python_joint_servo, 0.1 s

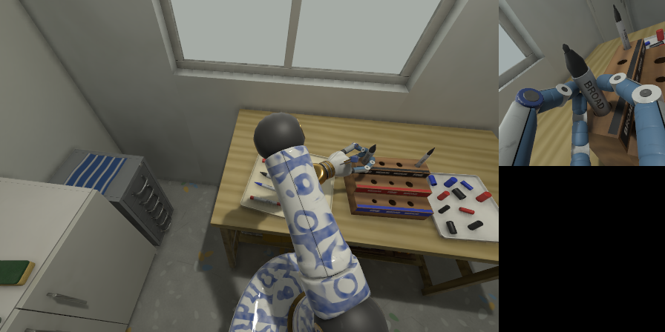R joints -32 59 -29 116 -104 65 -33, 577 -167 154, 54 -84 0, -45 -29 -85, 16, tips 0 -12 146, 24 14 148, -8 1 146. Torso joints 533. Base. Camera 15 161 750, 61 8 -79, 13 -99 0
arm.servo_j([-0.555, 1.023, -0.498, 2.033, -1.819, 1.132, -0.585])
arm.gripper.move(0.016)
arm.move_thumb(0.000, -0.012, 0.146)
arm.move_index(0.024, 0.014, 0.148)
arm.move_middle(-0.008, 0.001, 0.146)
torso.move(0.533)
base.move(0.000, 0.000, 0.000)

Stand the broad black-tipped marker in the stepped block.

arm.servo_j([-0.558, 1.012, -0.502, 2.041, -1.822, 1.131, -0.588])
arm.gripper.move(0.017)
arm.move_thumb(0.000, -0.013, 0.146)
arm.move_index(0.025, 0.014, 0.148)
arm.move_middle(-0.009, 0.002, 0.146)
